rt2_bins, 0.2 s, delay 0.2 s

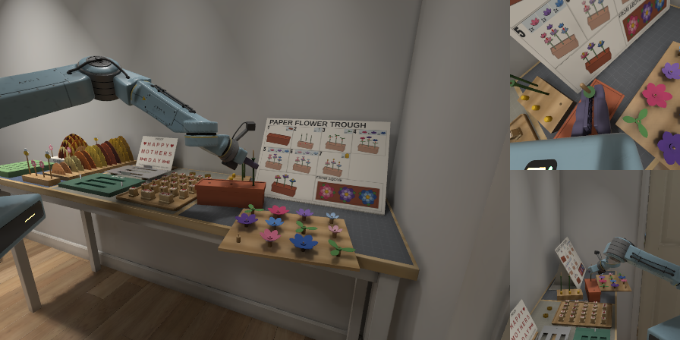R 768 97 913, 82 19 -54, 24 -97 1, 4. Camera 538 -556 1084, 33 91 -26, 94 -34 2

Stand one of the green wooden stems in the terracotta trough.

0 128 128 124 128 130 128 254
